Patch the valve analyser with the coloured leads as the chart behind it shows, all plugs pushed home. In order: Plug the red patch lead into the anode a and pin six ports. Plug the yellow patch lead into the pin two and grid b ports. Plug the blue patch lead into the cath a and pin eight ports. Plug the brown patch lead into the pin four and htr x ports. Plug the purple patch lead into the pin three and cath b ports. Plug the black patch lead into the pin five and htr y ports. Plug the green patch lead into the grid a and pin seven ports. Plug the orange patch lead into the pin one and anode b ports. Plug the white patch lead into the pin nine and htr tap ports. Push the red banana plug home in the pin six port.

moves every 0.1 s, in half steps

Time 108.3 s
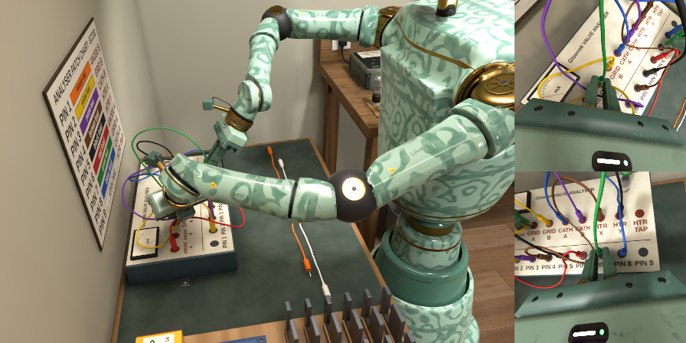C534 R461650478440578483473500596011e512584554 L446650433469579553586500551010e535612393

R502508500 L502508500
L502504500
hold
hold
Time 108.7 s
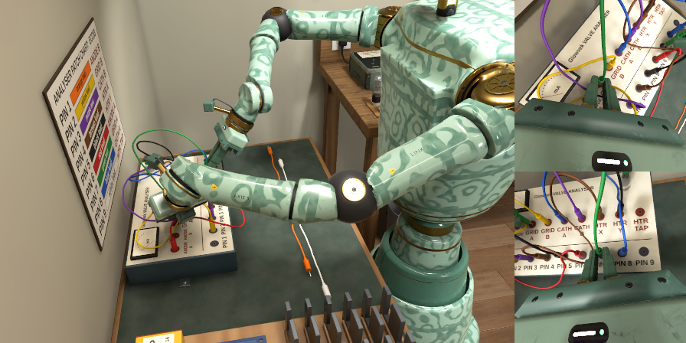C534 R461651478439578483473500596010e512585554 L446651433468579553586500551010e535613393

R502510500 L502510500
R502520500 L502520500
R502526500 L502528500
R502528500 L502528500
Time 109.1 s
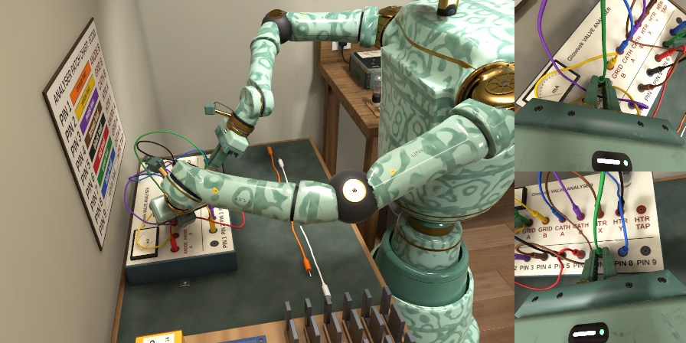C534 R461653478438577483473500596010e512587554 L446653432468578553586501551010e535613393

R502530500 L502532500
R500528500e499506496 L502534500
R502528500 L502528500
hold
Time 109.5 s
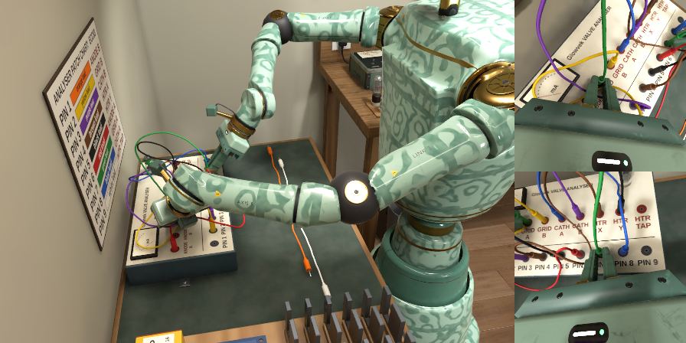C534 R461654478437576483473500596011e512587553 L446654433467577554586501551010e535615394

R502516500 L502516500
R502506500 L502506500
R502500500 L502500500
R502496500 L502496500
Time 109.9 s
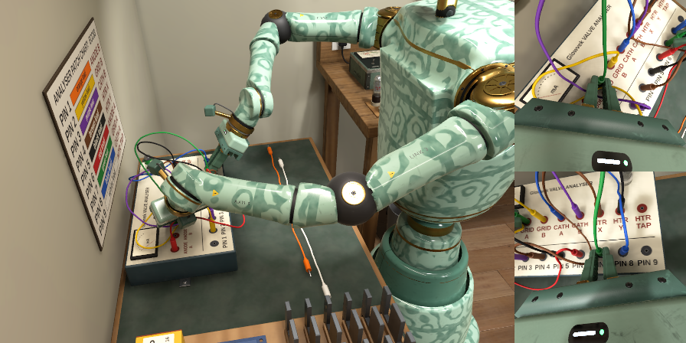C534 R461654478439578483473500596010e512587554 L446654433469579553586500551010e535614393

hold
hold
hold
hold
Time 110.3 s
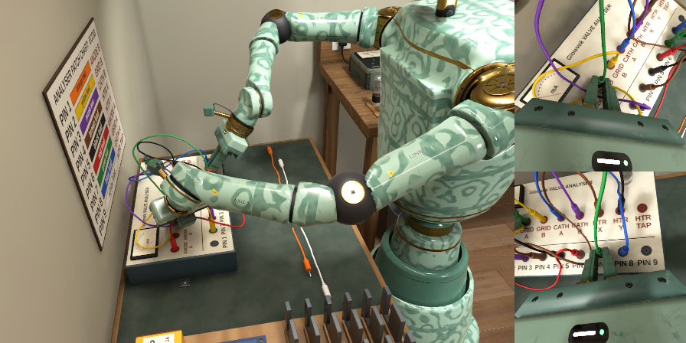C534 R461654478440578483473500596010e512586553 L446654433469579553586500551010e535614394

hold
hold
R502496500500500500510 L502496500500500500510
R502496500500500500507 L502496500500500500507
hold
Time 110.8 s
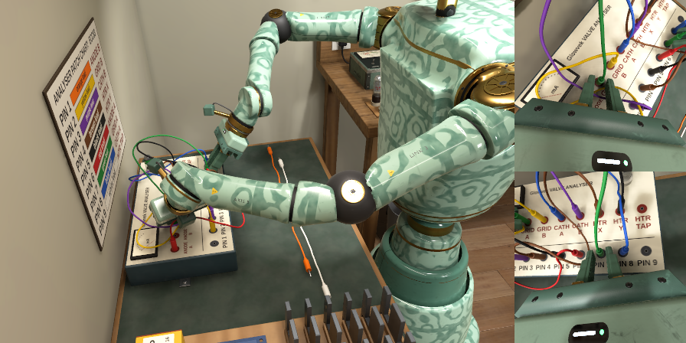C534 R461653478440578483473500596017e512586553 L446653433469579553586500551017e535614394

hold
R502500500 L502500498
R512486504 L507486491
R523468507 L513468480
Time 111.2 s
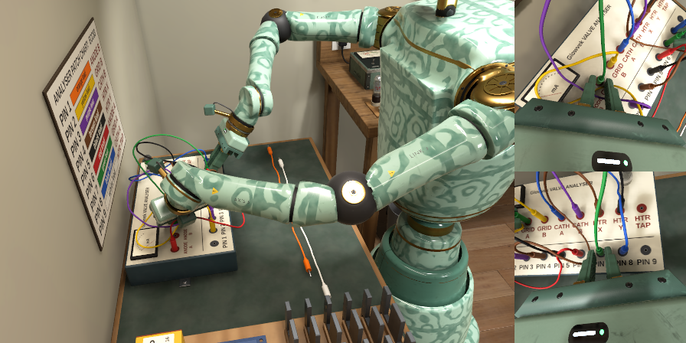C534 R462652478440578483473500596017e512585554 L447653432469579553586500551017e535614393

R541444512507494495500 L521442465494502499500
R552420515516488490500 L527420453484502496500
R550408517527480483500 L528406455475506490500
R542404518536474477500 L528400461465508487500
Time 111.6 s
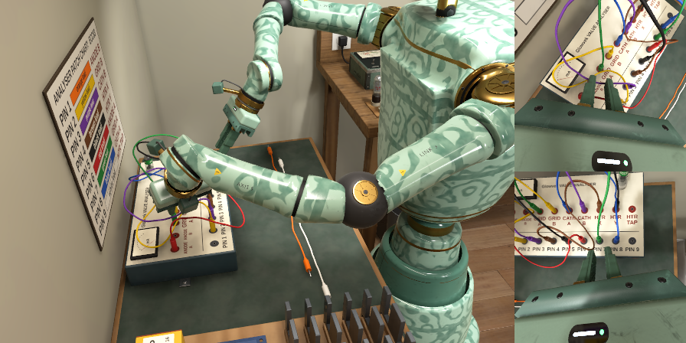C534 R471637481446583487465492593017e514573558 L452638423472585545587502549017e536607385

R536404519540470471500 L534398472459510486500
R533404525540468471500 L545400478458510484500
R539418542540468471500 L567418483458510484500e499424490
R544438563540470471504 L590440488456510486504e512434469
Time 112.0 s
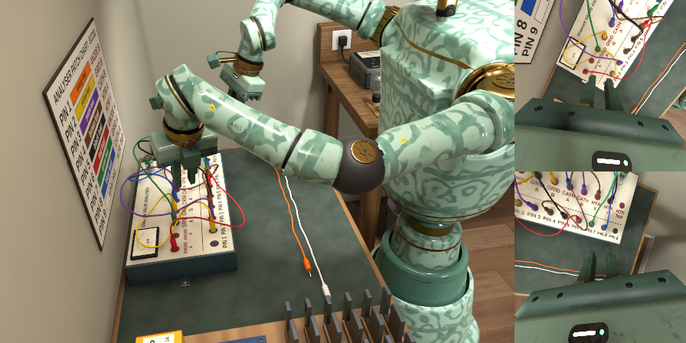C534 R479619487464593502442476578017e518558555 L461618419484597520590507542017e534590384

R548468577540470471500 L609472489456510484500e520450460
R549498585542468472500 L614496492456510484500
R547526583542468472500 L612520491456510484500
R546544577540470473500 L608538491454508482500
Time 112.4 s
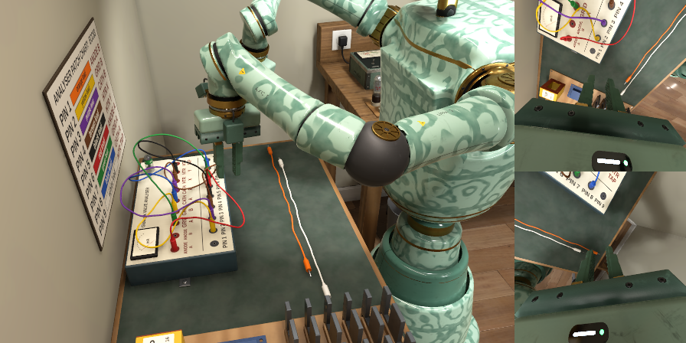C534 R488617504480595524422470554021e521554559 L484616417493599489594510533021e539581376

R543558567540470473500 L600554490456508482500
R538568560542468472500 L594564489456510482500e501470506
R533576551542470472500 L583574487458510482500e491482519
R532580543540470473500 L572582488458508484500e481494534
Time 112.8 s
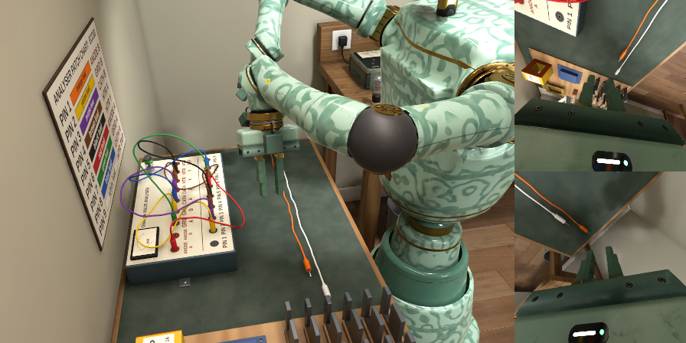C534 R496631517489587548407474526021e518558557 L504630414503591459597508524021e539575376

R529584538540470475500 L564590489458508484500e473500549
R528588534540468473500 L558592490458508484500
R522590527538468473500 L550594491459508486500
R517590521538470475500 L540594491461508487500
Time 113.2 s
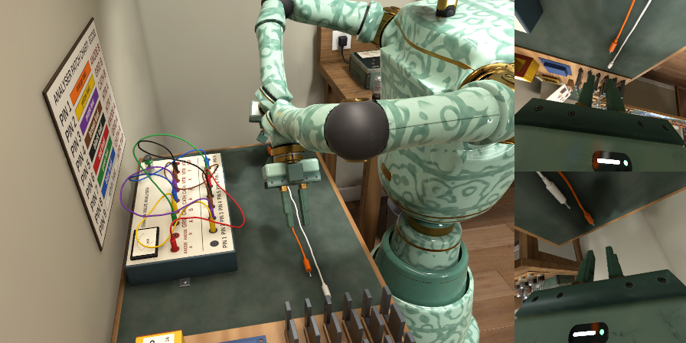C534 R502650524491572569401489499021e512570546 L516649412509573433598503517021e533578388

R513572512529478482500 L527578496471506490500
R507546505516486490500 L514550500483504494500
R504522503507494495500 L506526501492502497500
R502512500 L504514501
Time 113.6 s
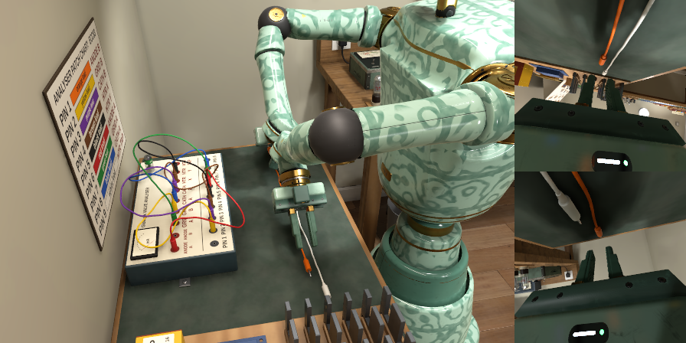C534 R503662526489562578401500486021e510580538 L519661411511561422599500514021e529586398

R500506500 L500508500
R502504500
hold
L502498500
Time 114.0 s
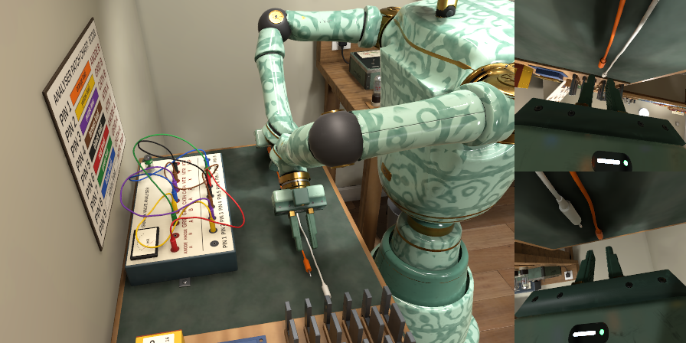C534 R503663526489562578401500486021e510581538 L519662411511561422599500514021e529588398

hold
hold
R495516503 L499516496500502500497e503522492
R491532509500502500500 L495532491
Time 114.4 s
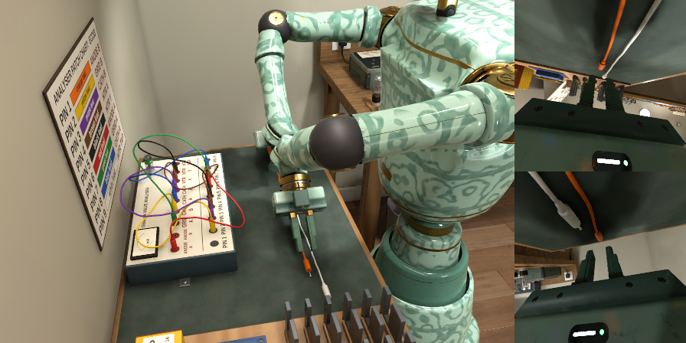C534 R503665527490562578401500487021e510582538 L519665411511562422599500513018e529589398

R493538509e499538510 L497538490
R499532508e499532506 L499532492
R501522504e500522502 L503524496
R502514500e501516504 L502516498
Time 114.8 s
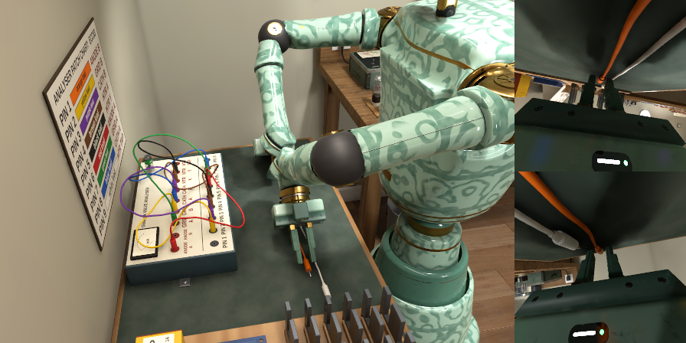C534 R502671528490562578401501487021e510589539 L518671409511561422599500513019e530596396

R500508500e501510504 L500508500
R500504500e500504500
hold
hold
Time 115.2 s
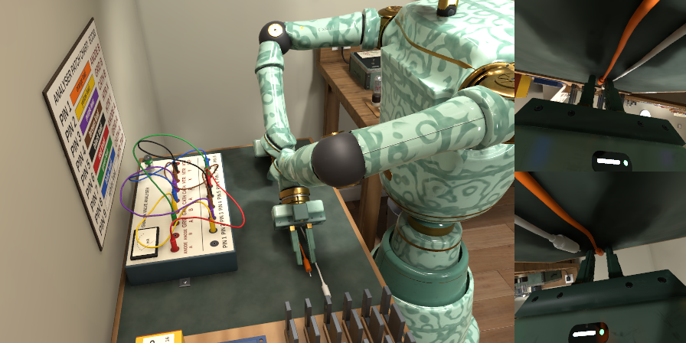C534 R502671528490561578401500487021e510590539 L518671409510561422599500513018e530597397

R500504500498500500479 L502504500502500500482
hold
hold
hold
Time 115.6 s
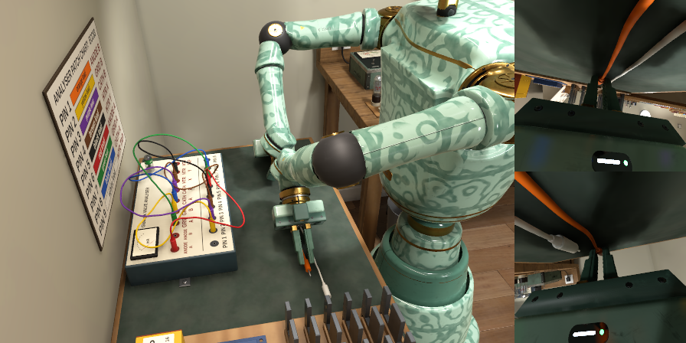C534 R502672528490562578401500487011e510590539 L518671409510561422599500513010e530597397

hold
hold
R503484494498502500500 L499484504504498503500
R502460486492504503500 L499464510509496505500
R496426469481510507500 L496440516521492511500
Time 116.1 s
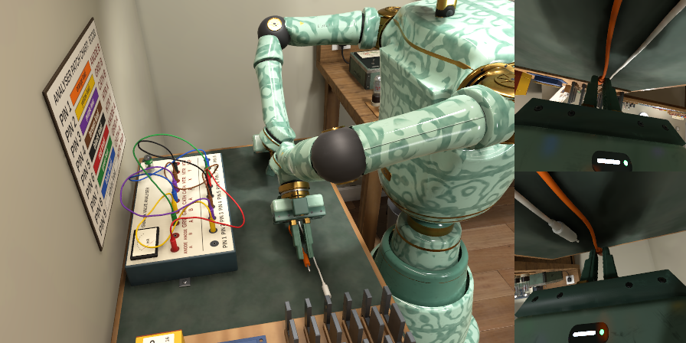C534 R502666526490565575401498489011e510586540 L518667411510565425599502515010e530593395

R493404451470518512500 L493424519530488514500
R479400434464522515500 L486420516536486517500e525450433
R468408425464520515500 L478422513538486517500
R457416419464520515500 L471424506536486517500
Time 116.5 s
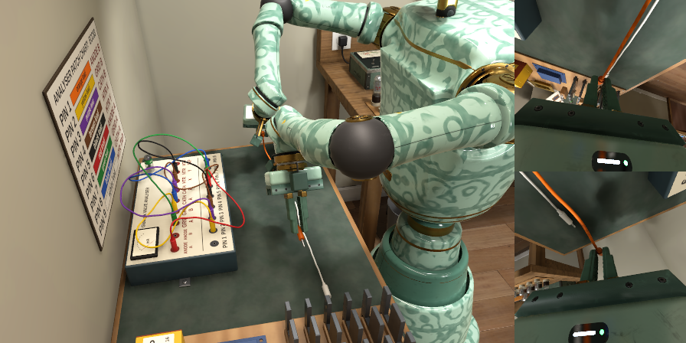C534 R496646511492581558401487506011e512570544 L514650414506584446596509526010e535583383

R452418413461522517500e508464499 L467424504536486517500
R448426408461522517500e505478491 L464428501538486517500
R442432405461520517500e502488484 L460430498538486519500
R439438403461520519500e500494474 L454434494536486519500
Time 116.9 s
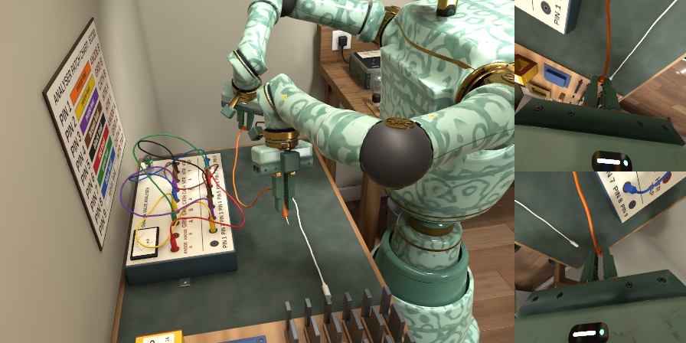C534 R485630492490594534405480526011e513565541 L506635414498596471591513538010e543578370

R438444396459522519500e498500467 L450434493536486519500
R436452392459522519500e498504455 L448440495538486517500
R436462390459520519500 L442444496538486517500
R433472384459520519500 L434452497538486519500
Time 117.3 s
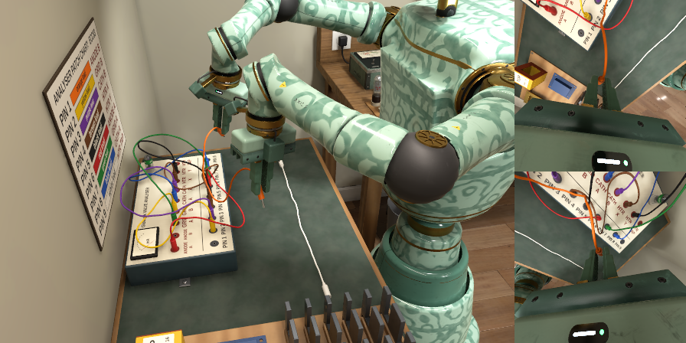C534 R472620469481598508414480547010e513565532 L494622413487599497585513551010e549579363

R434480382459522519500 L427462500538486519500
R436490382461522521500 L425478504536488519500
R436496378459520521500 L421494505538486519500
R436508380459520521500 L426520508538486519500
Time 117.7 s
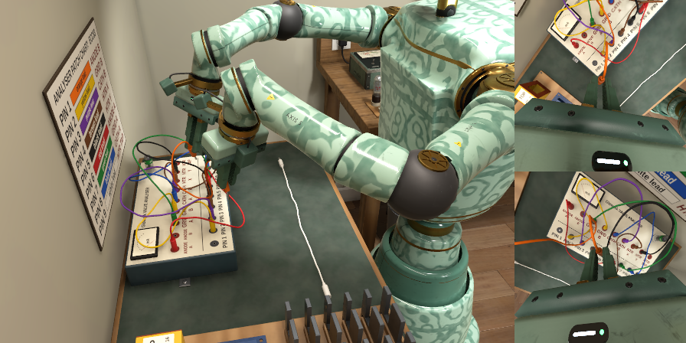C534 R459618444469594484425487564010e514571515 L478619413473594522578508562010e549585362

R439520385459520521500 L436542509537486521500
R447548398461520521500 L458564508537486521500
R460576422463520519500 L483578504536486519500
R478604455472516514500e501560492 L497592504524490513500
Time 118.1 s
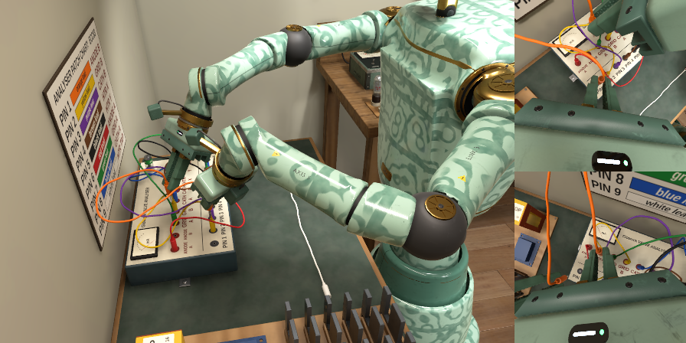C534 R449629424455582465436498577010e519583501 L470632414458581541571501571010e554600359

R492612483483508510500 L501592504513496508500
R500592498491502505500 L503574505
R502558500 L502548502
R504530501500500500500 L502526500
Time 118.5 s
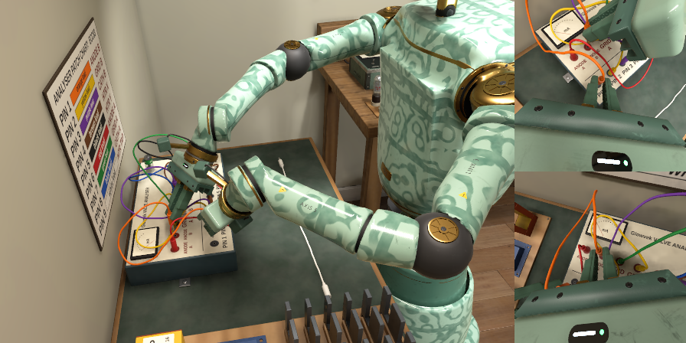C534 R448646423452579462438500579010e518592502 L470646415456579543570500571010e558609358

R504516501 L504514503
hold
hold
hold
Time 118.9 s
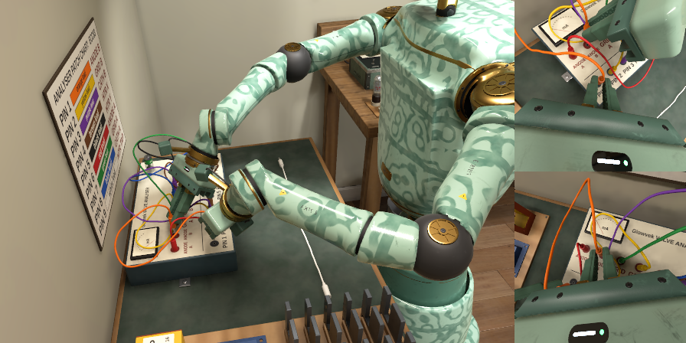C534 R448647423452579462438500579010e518593501 L470647415456579543570500571010e558610358

R502500500
L500500500
hold
hold
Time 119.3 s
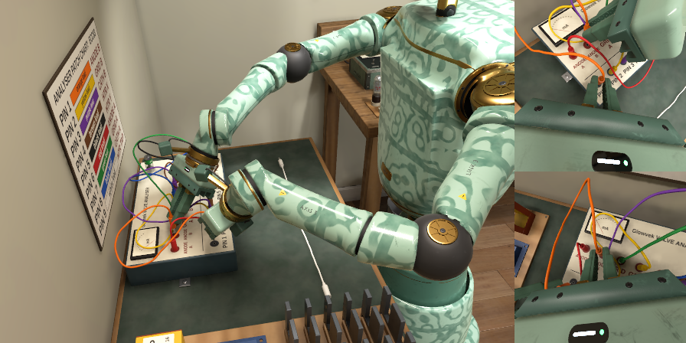C534 R448647423452579462438500579010e518593501 L470648415456579543570500571010e558610358

L502498500
hold
R500502502 L502502500
R500506502498500502500 L500508500498500500500
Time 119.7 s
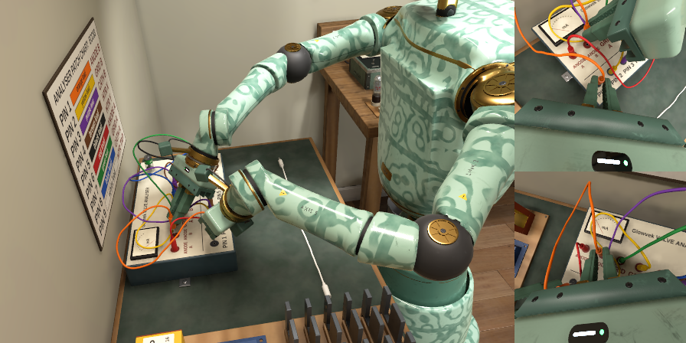C534 R448647424452579462438500579010e518594501 L470648415456579543570500571010e558610358

R500506502 L500510500
R500506502 L500508500
R502508500 L502508500
R502510498 L502510500
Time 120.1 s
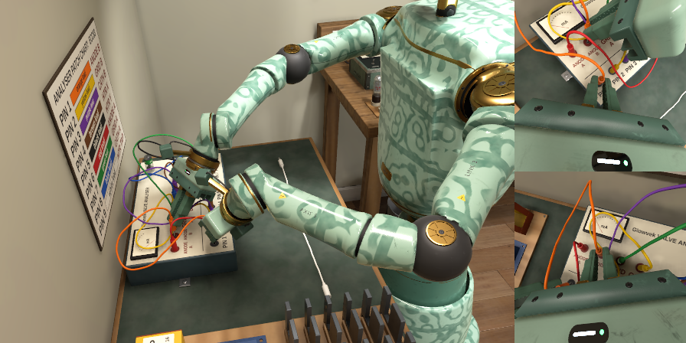C534 R448649424451578461438501579010e518595502 L470650415456579543570501571010e558611358

R502510500 L502510500
R500508500 L500508500
L502506500
hold
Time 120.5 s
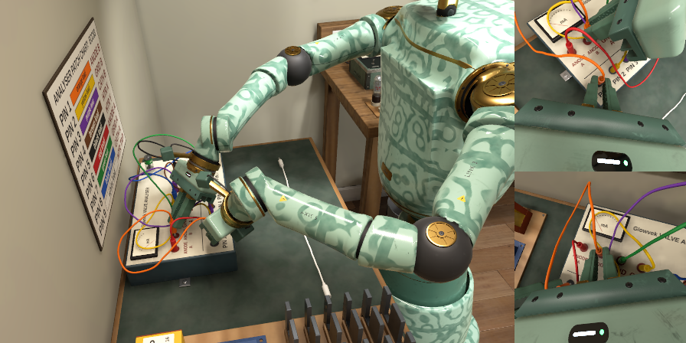C534 R448651424451578461438501579010e519596501 L470651415456579543570501571010e558612359

hold
hold
R500510500 L502510500
R500520500 L502520500
R502528500 L502528500
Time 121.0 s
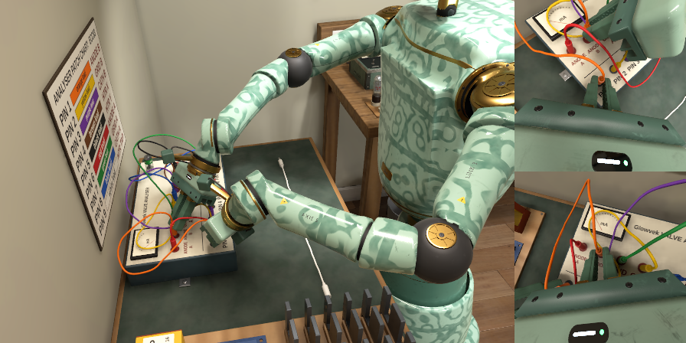C534 R448652424451578461438501579010e519597501 L470653415455579543570501571010e559612359

R502528500 L502530500
R502530500 L502532500498500498500
R500530500 L500532500
L500528500
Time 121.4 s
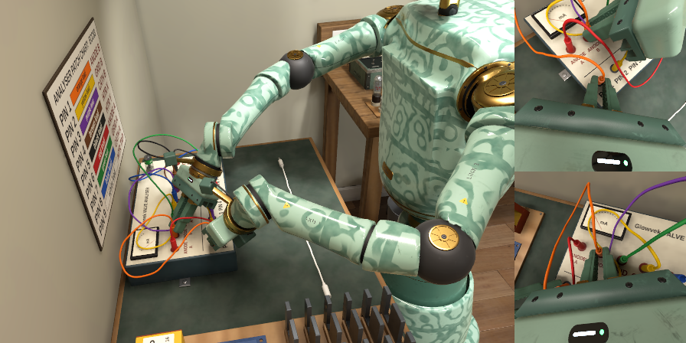C534 R448654424449576460439500579011e519598501 L470655415454577543570502572010e559614359

hold
R502516500 L500518500
R502506500 L500506500
R502500500 L500500500
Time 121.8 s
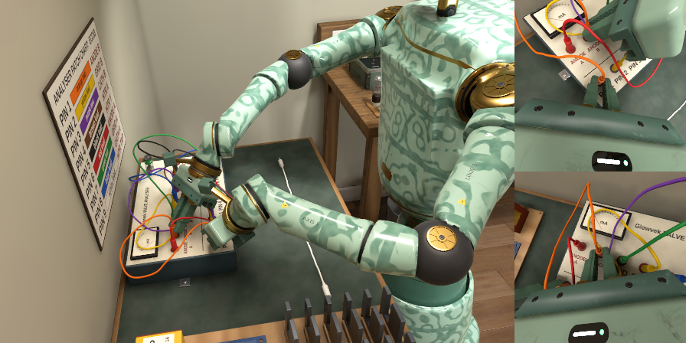C534 R448654424450577461438500579010e519598501 L470655415455579543570501571010e559614359

R502496500 L500496500
hold
hold
hold
hold
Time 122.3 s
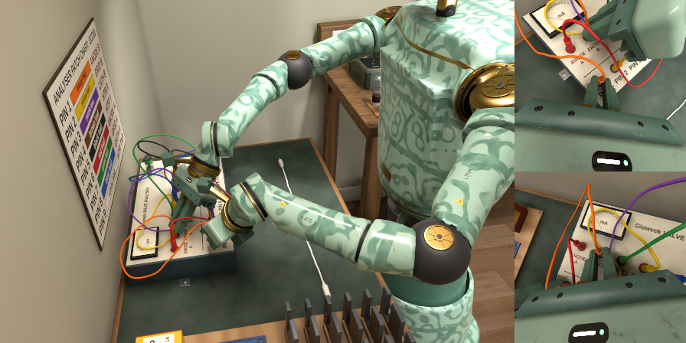C534 R448654424451578461438500579010e519598501 L470655415456579543570501571010e559613359

R502496500500500500510 L502496500500500500510
R502496500500500500507 L502496500500500500507
hold
hold
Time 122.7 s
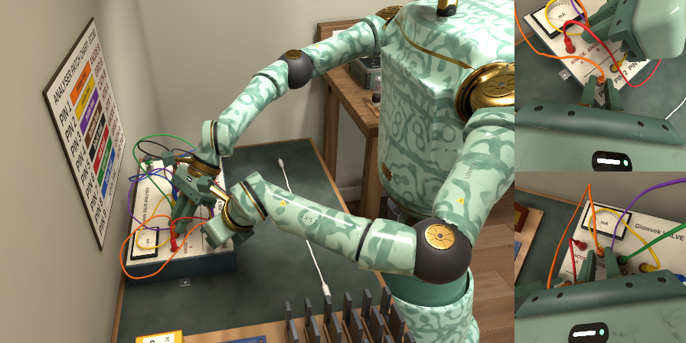C534 R448653424451578461438500579017e519597501 L470654415456579543570500571017e559613359

R503494505 L505494497
R512478512e481470534 L514478488
R527454522502498498500 L523458479496500499500
R544426534511494495500 L533436468490504497500
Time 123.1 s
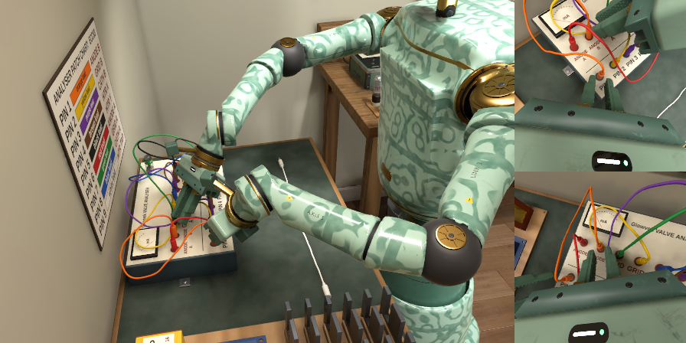C534 R451647427452579462438500578017e516592507 L474648412457580541570502571017e561610356

R549404541521488491500 L537420465481508491500
R545388543532484486500 L535410468470510484500
R542388544541480483500 L530408474462514481500
R549396557543478482500e512426498 L529404480461516478500
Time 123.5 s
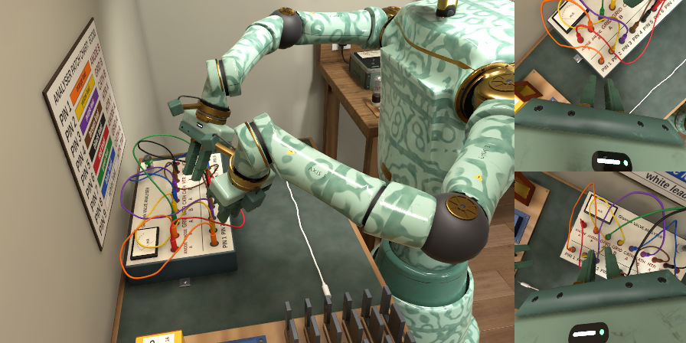C534 R461624436463590477428488568017e514576513 L481630405469592525577508564017e559597354

R560416577543476480500e510428517 L537408481459514478500
R569444596543476480500e507440537 L555422483459514478500e482450514
R576470609545476480504e503450551 L573442484459514478504e495424509
R577494614547476480500e503460553 L585476483459516478500e508428499
